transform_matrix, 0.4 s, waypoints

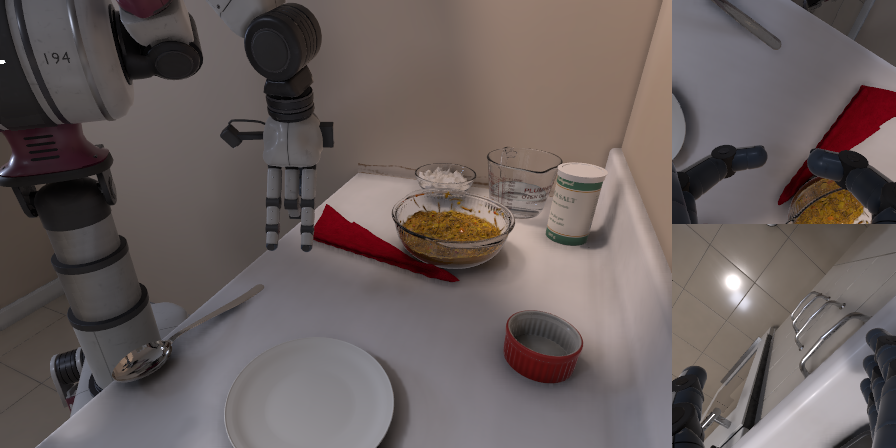R 544 -121 53, 0 0 -100, 0 100 0, 126, tips 0 -75 145, 23 74 147, 0 74 147, -23 74 147. L 358 383 168, -20 6 -98, -89 41 21, 29, tips 0 27 128, 23 -100 132, 0 -20 130, -23 -100 132. Camera 918 251 426, -84 28 -46, 33 94 -4
right matrix: -1.000 0.000 0.001 0.544 0.000 1.000 0.000 -0.121 -0.001 0.000 -1.000 0.053; gripper: 0.126; thumb: 0.000 -0.075 0.145; index: 0.023 0.074 0.147; middle: 0.000 0.074 0.147; ring: -0.023 0.074 0.147
left matrix: -0.413 -0.889 -0.199 0.358 -0.910 0.410 0.060 0.383 0.028 0.206 -0.978 0.168; gripper: 0.029; thumb: 0.000 0.027 0.128; index: 0.023 -0.100 0.132; middle: 0.000 -0.020 0.130; ring: -0.023 -0.100 0.132

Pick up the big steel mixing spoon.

right matrix: -1.000 0.001 0.000 0.544 0.001 1.000 -0.001 -0.121 0.000 -0.001 -1.000 0.053
left matrix: -0.795 -0.586 -0.157 0.360 -0.601 0.796 0.070 0.345 0.083 0.150 -0.985 0.154; gripper: 0.016; thumb: 0.000 0.019 0.127; index: 0.023 -0.100 0.131; middle: 0.000 -0.010 0.126; ring: -0.023 -0.100 0.131
